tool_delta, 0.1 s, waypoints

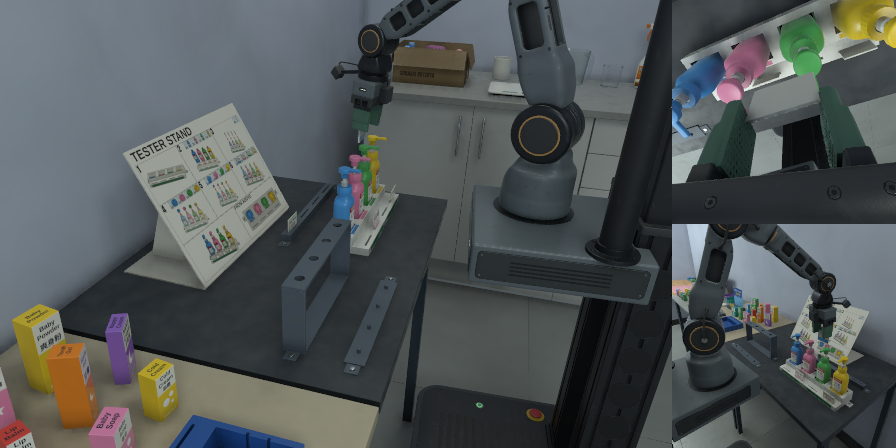R 79 358 1292, -10 99 5, 46 0 89, 52. Base. Camera 609, 1 44 90, 100 -2 0

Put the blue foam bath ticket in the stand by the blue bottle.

R457466494501500501490 B500500500
